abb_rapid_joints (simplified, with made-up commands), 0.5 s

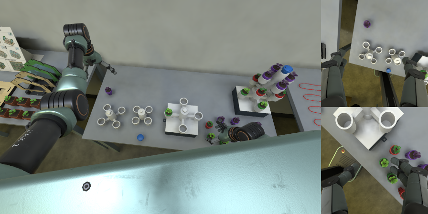R joints -42 41 118 37 -52 73, 276 -324 883, 29 18 -94, 54 -84 1, 74, tips 0 -46 145, 12 45 147, -12 45 147. L joints 51 0 46 0 -98 90, 653 238 1033, 0 0 -100, 0 -100 0, 126, tips 0 75 145, 12 -74 147, -12 -74 147. Torso joints 879. Base. Head -9 63. Camera 109 -7 1621, 45 -7 -89, -15 -99 0
T_ROB_R: MoveAbsJ [-41.8,41.0,118.1,36.9,-51.7,73.3], v10, fine, tool0;
T_ROB_R: g_MoveTo 73.5;
T_ROB_R: Set_thumb [0.0,-45.8,145.4];
T_ROB_R: Set_index [11.5,44.9,146.8];
T_ROB_R: Set_middle [-11.5,44.7,147.0];
T_ROB_L: MoveAbsJ [51.4,-0.1,46.4,-0.2,-97.9,90.0], v10, fine, tool0;
T_ROB_L: g_MoveTo 126.1;
T_ROB_L: Set_thumb [0.0,75.1,145.4];
T_ROB_L: Set_index [11.5,-74.1,146.5];
T_ROB_L: Set_middle [-11.5,-74.1,146.5];
Set_torso [879.4];
Set_base [0.0,0.0,0.0];
Set_head [-8.6,63.1];

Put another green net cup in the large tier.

T_ROB_R: MoveAbsJ [-42.2,41.3,118.4,36.8,-51.5,73.6], v20, fine, tool0;
T_ROB_R: g_MoveTo 74.1;
T_ROB_R: Set_thumb [0.0,-46.1,145.4];
T_ROB_R: Set_index [11.5,45.2,146.8];
T_ROB_R: Set_middle [-11.5,45.0,147.0];
T_ROB_L: MoveAbsJ [50.9,0.0,47.6,-0.1,-98.5,90.0], v20, fine, tool0;
Set_base [2.0,-1.0,0.1];
